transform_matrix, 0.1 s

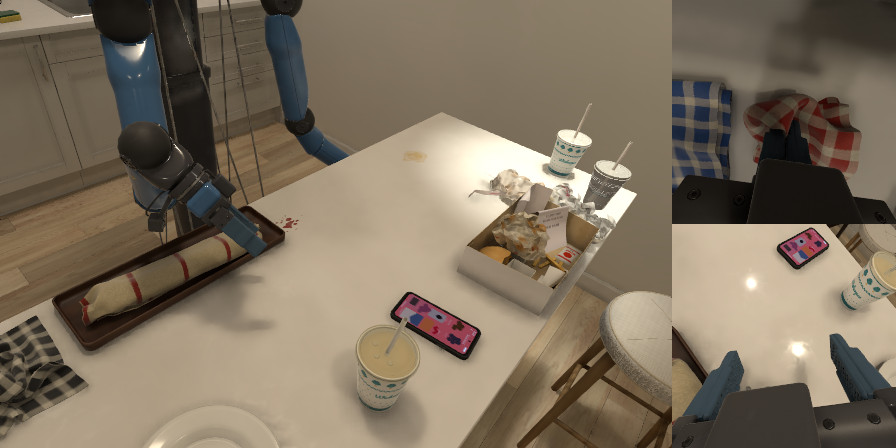R 581 -289 1058, 61 42 -67, 78 -46 42, 94. L 271 463 491, 16 -1 -99, -1 -100 0, 6. Base. Camera 1043 -637 1560, -49 61 -63, 73 68 9
right matrix: 0.135 0.781 0.610 0.581 0.783 -0.461 0.417 -0.289 0.607 0.421 -0.674 1.058; gripper: 0.094
left matrix: 0.987 -0.008 0.161 0.271 -0.008 -1.000 -0.005 0.463 0.161 0.004 -0.987 0.491; gripper: 0.006
base: 0.000 0.000 0.000

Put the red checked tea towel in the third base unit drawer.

left matrix: 0.989 -0.008 0.148 0.270 -0.008 -1.000 -0.004 0.467 0.148 0.003 -0.989 0.487; gripper: 0.024
